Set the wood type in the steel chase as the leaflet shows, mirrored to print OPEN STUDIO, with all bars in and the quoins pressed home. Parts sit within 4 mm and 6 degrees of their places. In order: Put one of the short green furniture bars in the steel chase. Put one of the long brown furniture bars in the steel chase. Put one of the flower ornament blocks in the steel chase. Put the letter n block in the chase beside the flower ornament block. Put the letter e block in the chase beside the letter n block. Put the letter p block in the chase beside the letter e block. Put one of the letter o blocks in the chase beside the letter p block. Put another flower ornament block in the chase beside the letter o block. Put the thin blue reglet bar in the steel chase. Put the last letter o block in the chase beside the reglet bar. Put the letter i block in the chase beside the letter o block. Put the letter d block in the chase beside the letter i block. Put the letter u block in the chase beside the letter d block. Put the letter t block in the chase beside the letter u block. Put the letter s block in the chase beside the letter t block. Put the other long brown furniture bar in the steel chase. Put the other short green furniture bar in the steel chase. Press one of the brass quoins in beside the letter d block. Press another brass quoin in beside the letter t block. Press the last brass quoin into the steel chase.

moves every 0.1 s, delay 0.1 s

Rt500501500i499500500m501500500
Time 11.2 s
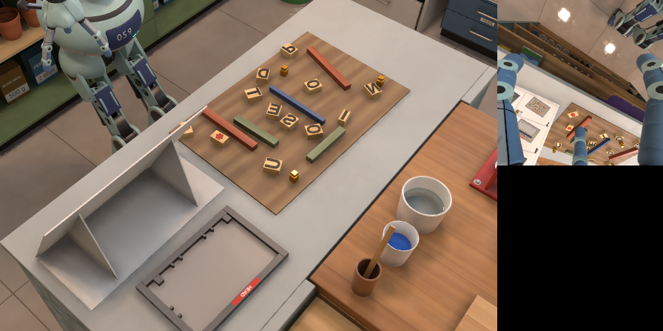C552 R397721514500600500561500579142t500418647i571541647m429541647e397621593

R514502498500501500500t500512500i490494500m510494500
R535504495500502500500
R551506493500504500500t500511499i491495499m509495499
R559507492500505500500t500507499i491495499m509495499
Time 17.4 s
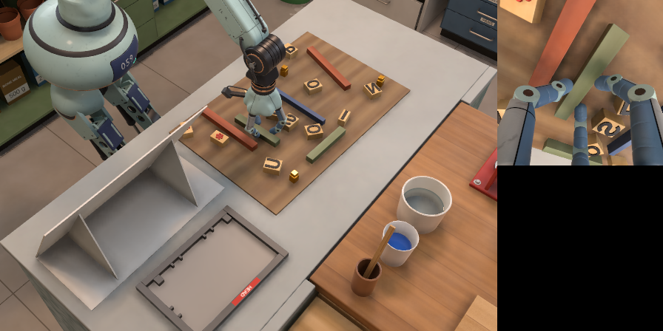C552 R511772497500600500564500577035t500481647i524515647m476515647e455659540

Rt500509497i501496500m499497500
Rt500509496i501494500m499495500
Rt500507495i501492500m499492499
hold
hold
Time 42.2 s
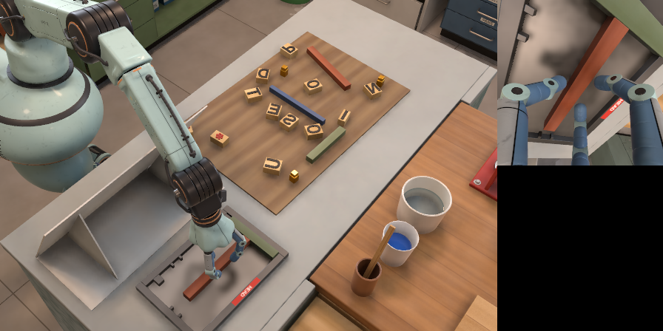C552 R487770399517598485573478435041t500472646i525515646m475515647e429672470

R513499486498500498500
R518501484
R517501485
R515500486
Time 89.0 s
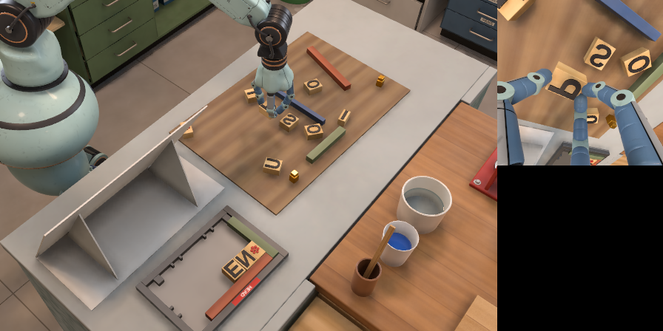C552 R518757498506600495571492430030t500453646i508507647m490506647e441653522

R485500442498499498500
R485500442498499499500
R485499443498499499500
R485499443497500498500
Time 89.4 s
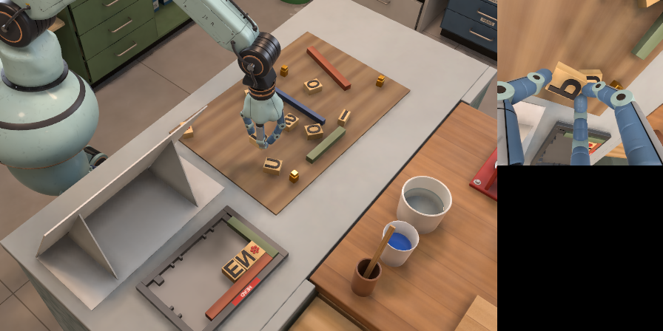C552 R512757472509599492572488432030t500453646i508507647m490506647e438652511

R485500443497500498500
R485500443498499498500
R485500443498499498500
R485500442
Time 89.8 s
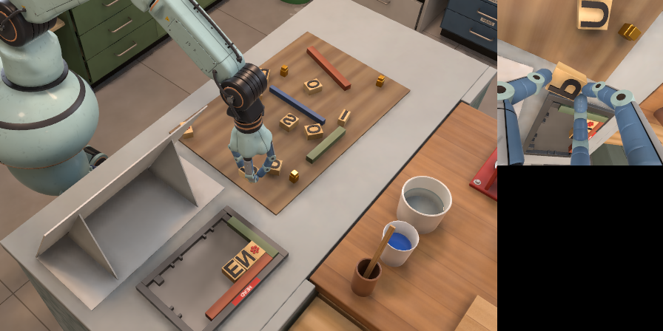C552 R506757447512599489572484433030t500453646i508507647m490506647e436654498

R485500443498500499500
R486500443498499498500
R485500442498499498500
R485501442498500499500
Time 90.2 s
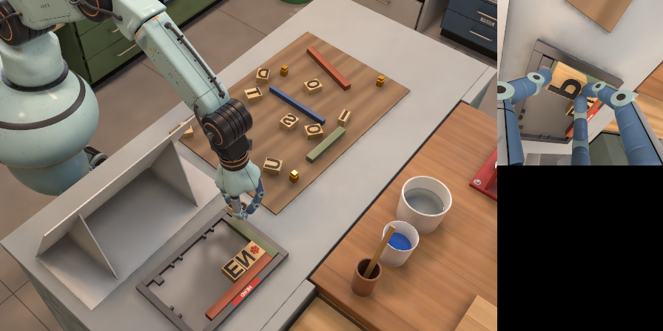C552 R500757421514598488573481434030t500453646i508507647m490506647e433660485

R485501442498500499500
R486503444
R486506447498500499500
R490513461
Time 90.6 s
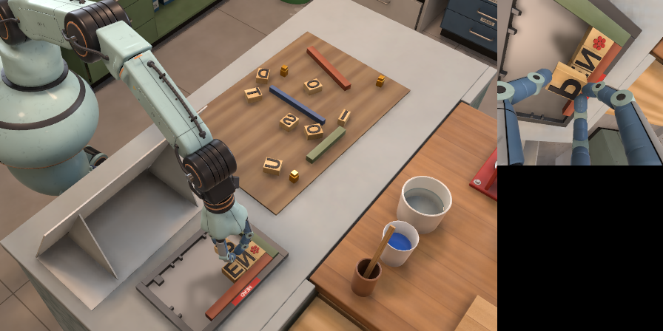C552 R493758396515598486573479434030t500453646i508507647m490506647e429673470

R494517477499500499500
R498512490
hold
hold
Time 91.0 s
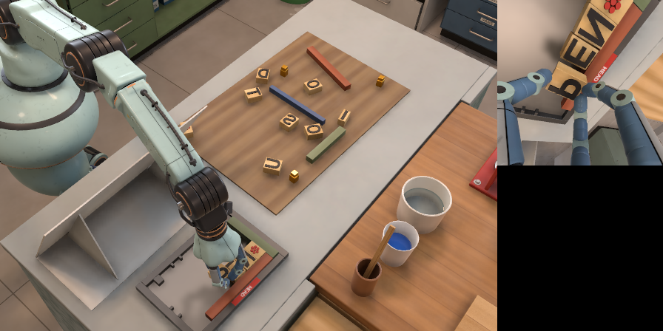C552 R491763387516598485573478435030t500453646i508507647m490506647e427685462

hold
R500505499500500499500
R499511499500499498500
R499513500
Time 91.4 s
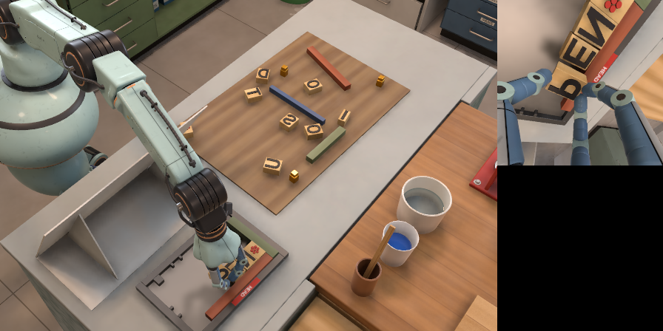C552 R491764387517597485572477435030t500453646i508507647m490506647e427685462

R500512500
R502509501
R503505502
R503501501
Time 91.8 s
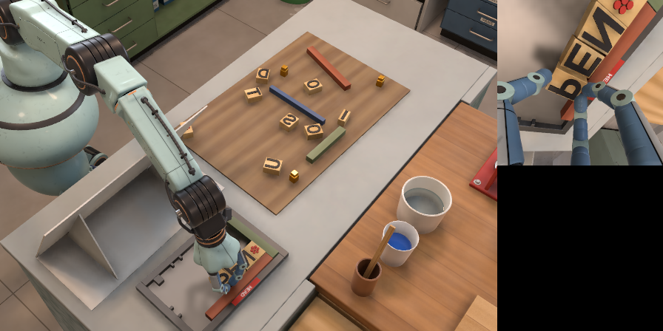C552 R492769387518597485573477435030t500453646i508507647m490506647e427687462

R503500500
hold
R501501500
hold
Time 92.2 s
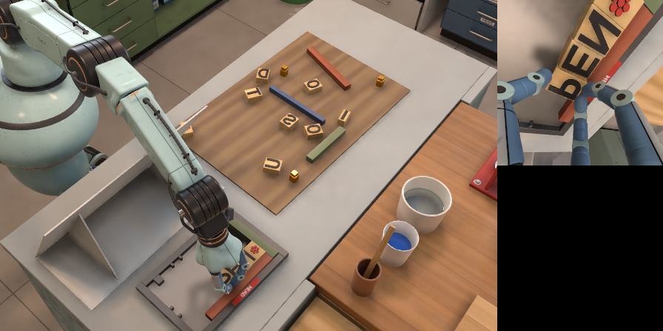C552 R492769387518597485573477435030t500453646i508507647m490506647e428688462

hold
hold
Rt500485500i501497500m502497500
Rt500477498i502495499m503496499
Rt500473497i502495499m504496499
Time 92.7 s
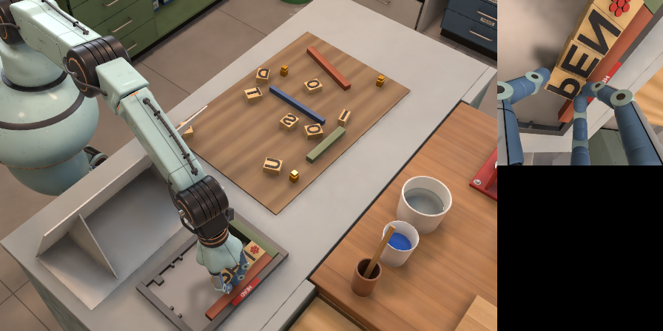C552 R493769387518597485573477436033t500447646i508505647m491504647e428688462

Rt500491499i501499499m501500499
Rt500506501i500502500m499502500
Rt500513503i499503501
Rt500510502
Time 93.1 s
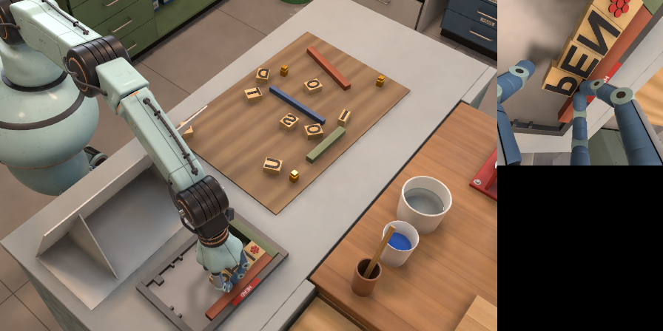C552 R493769387518597485573477435040t500435645i509503646m493504646e428688462

hold
hold
R502500499
R503500497
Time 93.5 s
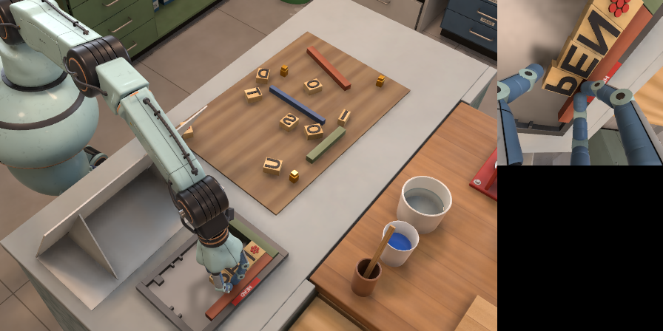C552 R493769387518597485573477435036t500442647i509505647m492505646e428688462

R505501496
R505500495
R503501497
R501500499500500499500
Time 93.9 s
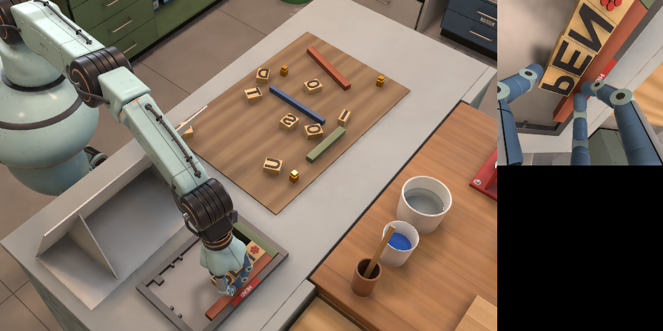C552 R495769385518597485573477435036t500442647i509505647m492505646e428694461

hold
hold
hold
R498499501
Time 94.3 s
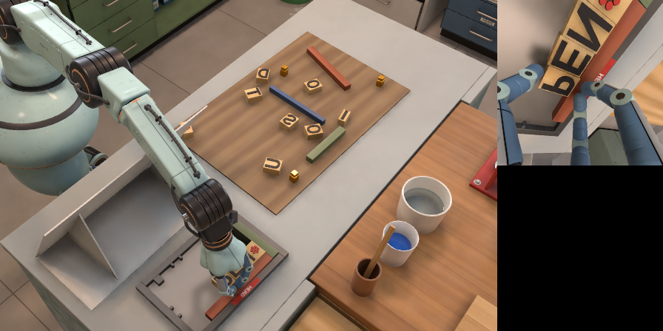C552 R495769386519597485573476435036t500442647i509505647m492505646e428694460

R497497503500500501500
R497491502
R500485503500501501500
R505476513502505502500
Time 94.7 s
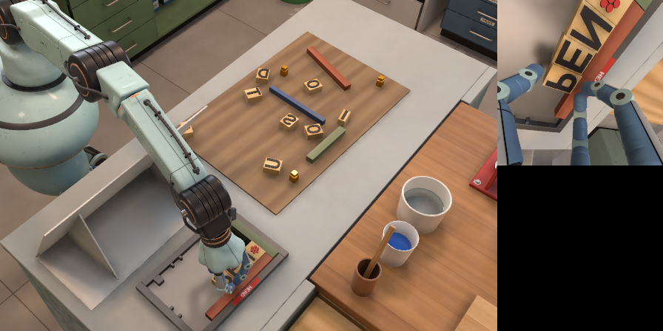C552 R494767386518597485573477435036t500442647i509505647m492505646e428691461

R511470526504509503500
R518477540506517506500
R523489551508524507500
R525496555509529506500
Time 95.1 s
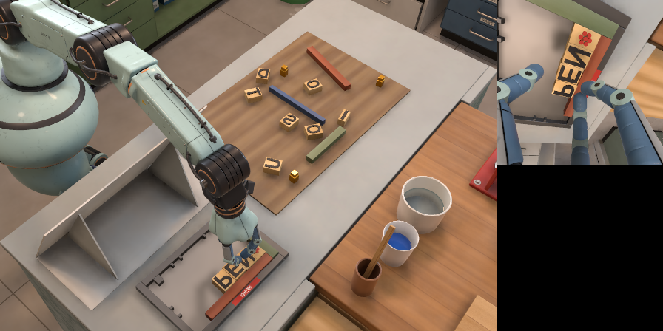C552 R499757400509599489560486421036t500442647i509505647m492505646e431685467

R525497555509533505500
R524498556507536503500
R524499557505538502500
R523499556503540500500
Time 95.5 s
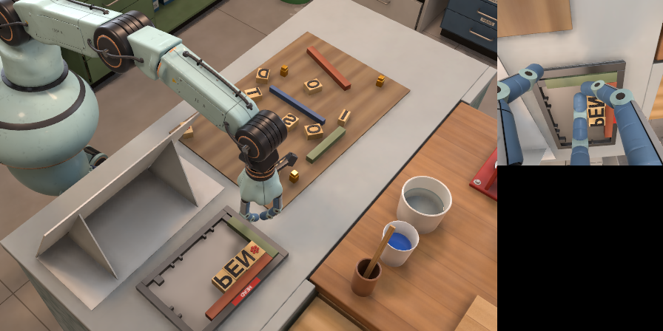C552 R509756424500600498514498401036t500442647i509505647m492505646e440684477

R524499557501541500500
R524499557500541500500
R524499556500541500500
R524499555500539500500
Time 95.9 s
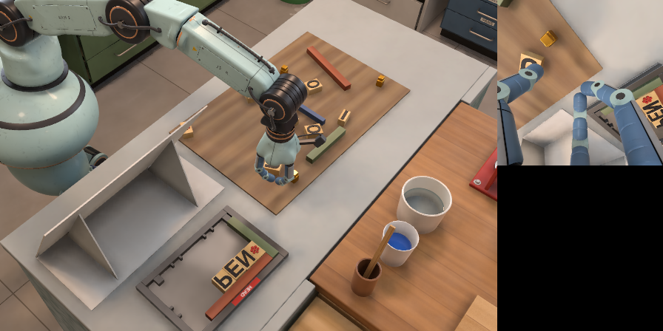C552 R519755450499600499454499411036t500442647i509505647m492505646e445677490

R524500556499538500500
R523501556499535500500
R524500556500532500500
R524501554501528499500
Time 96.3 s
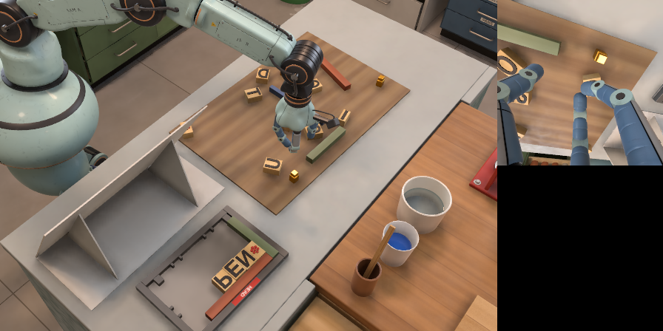C552 R529755474499600499414498449036t500442647i509505647m492505646e450676503

R522504551501523498500
R517509541501515499500
R512513528500507500500
R506510513
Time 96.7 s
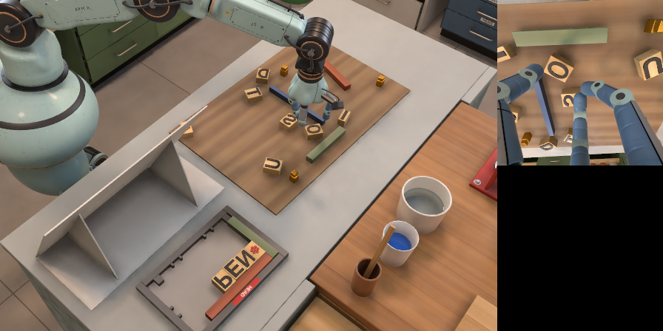C552 R537758494499600500403499475036t500442647i509505647m492505646e454681513

hold
R500500499501500499500
hold
R500500500
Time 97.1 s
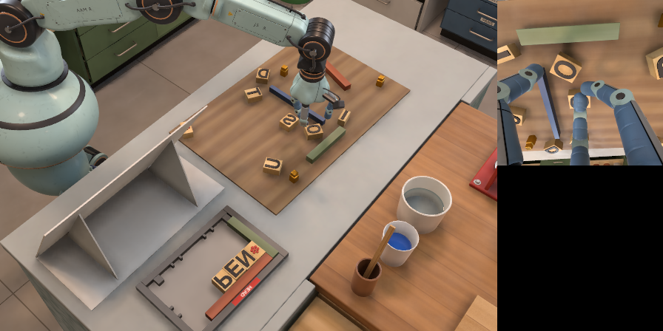C552 R538760496500600500403500476036t500442647i509505647m492505646e455683515

R500502501
R500512501
R500524501499501500500
R500526501
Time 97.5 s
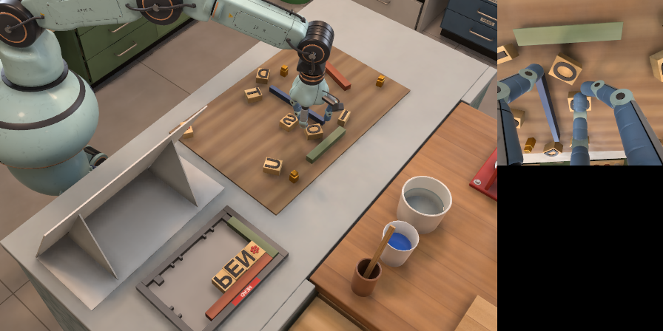C552 R538763497500600500403500476036t500442647i509505647m492505646e455683515

R500521501500500500500
R500512500
hold
hold
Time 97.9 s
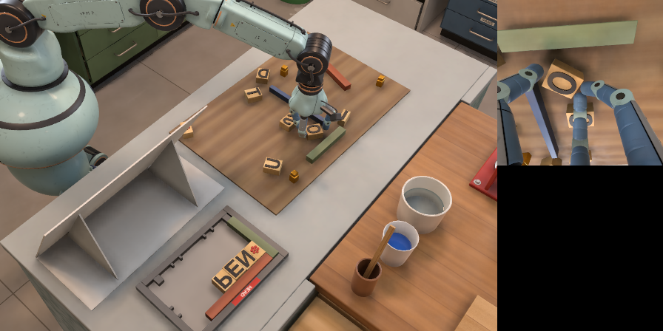C552 R539771497500600500403500477036t500442647i509505647m492505646e456687515

hold
Rt500511500
hold
hold
Rt500506499
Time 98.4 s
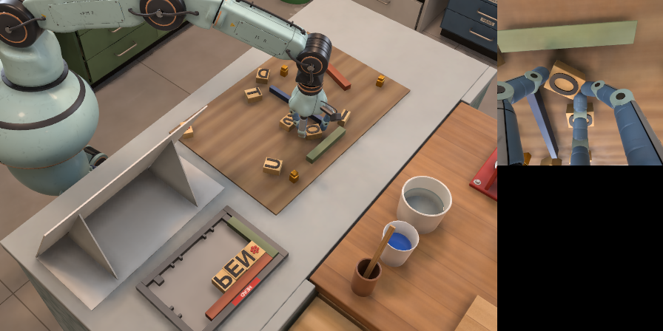C552 R539771497500600500403500477031t500450647i509505647m492505646e456687515

Rt500509499m499499501
Rt500511498i500499499
Rt500512498i500498498m499497500
Rt500512498i500496498m499495499
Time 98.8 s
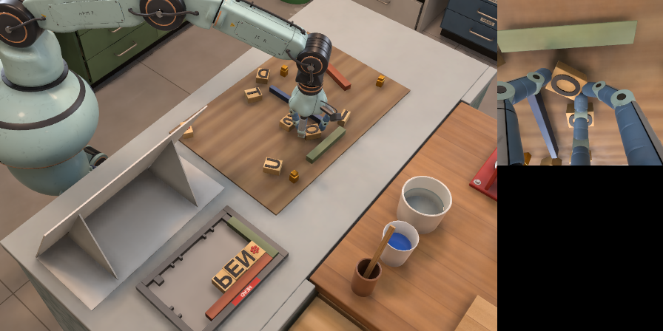C552 R539771497500600500403500477030t500453646i508507647m491507648e456687515

Rt500511499i500493498m500492498
hold
hold
R496482493
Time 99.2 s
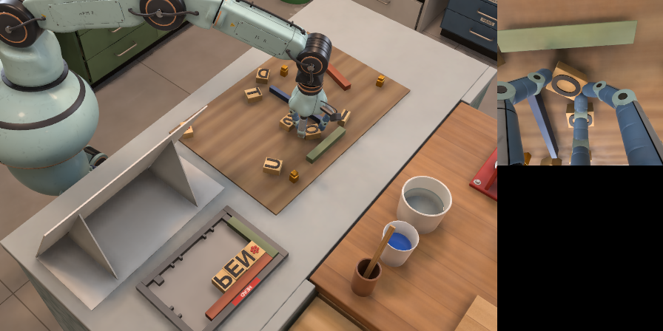C552 R539771497500600500403500477030t500453646i509507646m491507647e456687515

R490466483500502499500
R481468468500506498500
R474483457500508499500
R472492451501510498500
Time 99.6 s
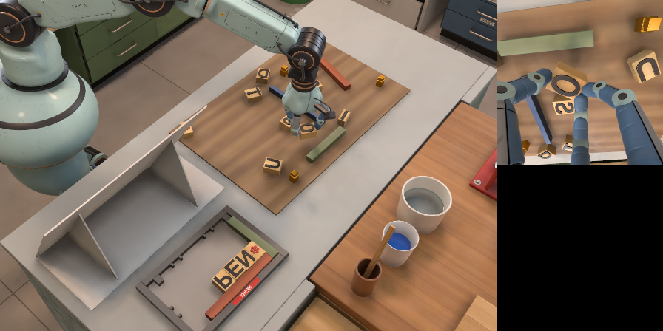C552 R533760487502600500402502482030t500453647i509507646m491506647e452676512

R471496449501512497500
R470497448500514497500
R470499450499515497500
R470500449499516497500
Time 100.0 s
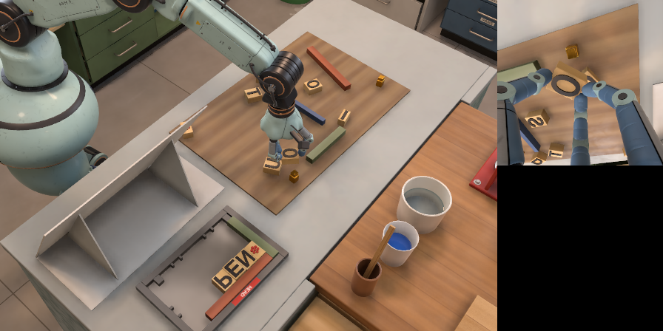C552 R520758464506600500400506502030t500453647i509507646m491506647e445666502

R471500450499516497500
R471500449499516497500
R469500449499517496500
R469501449498517496500
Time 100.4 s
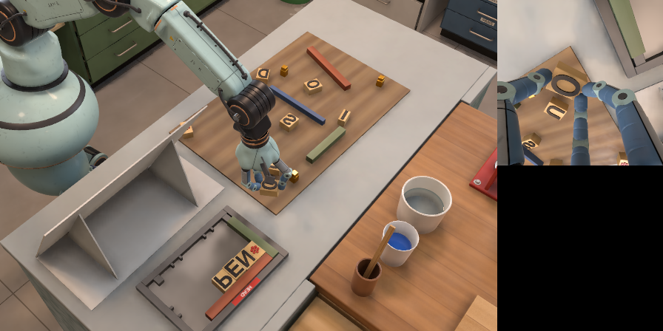C552 R508758441511599497404512526030t500453647i509507646m491506647e438662492

R470501449498517497500
R471501449498516497500
R471501450498515497500
R470501449498514497500
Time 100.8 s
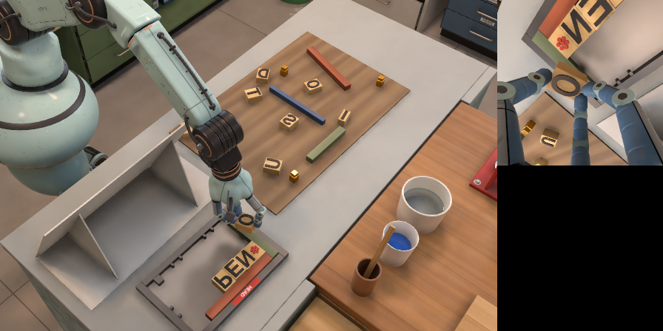C552 R495759419515598492414517548030t500453647i509507646m491506647e431661481

R471502449498512498500
R472504451498511498500
R474507454498509498500
R480512466498505499500
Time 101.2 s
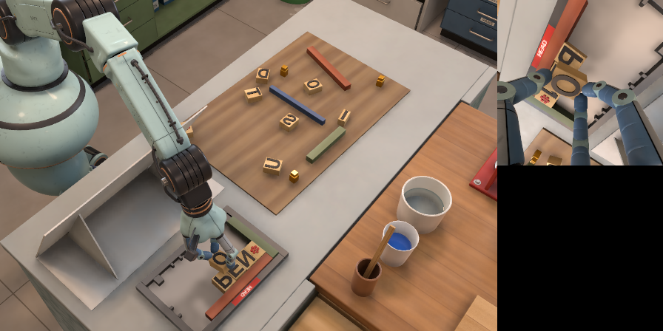C552 R483760396517598487425521563030t500453647i509507646m491506647e424666470

R487516478499502500500
R494512490
hold
R500500500499501500500
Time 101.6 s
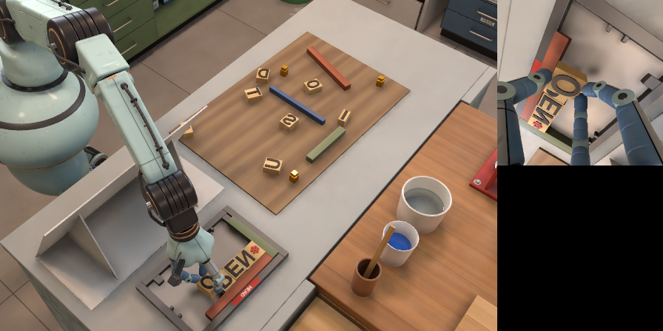C552 R478765388517598486427522565030t500453647i509507646m491506647e422672463

hold
hold
R501505500
R501511500501500500500
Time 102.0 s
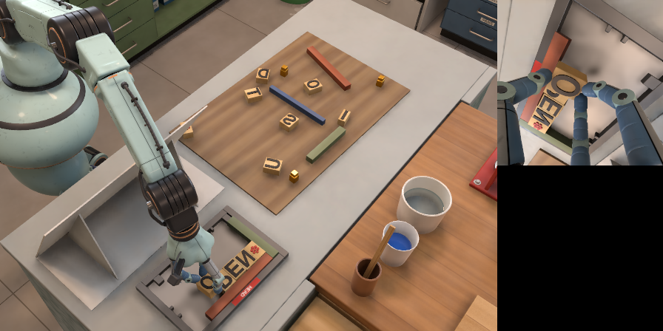C552 R478765388517597485428523565030t500453647i509507646m491506647e422672464

R501514500
R500513499
R501508500
R502504501
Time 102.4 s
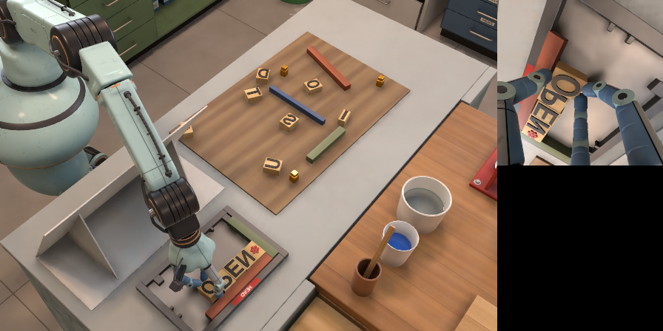C552 R478771388517598486428522566030t500453647i509507646m491506647e423676462

R502502502
hold
hold
hold
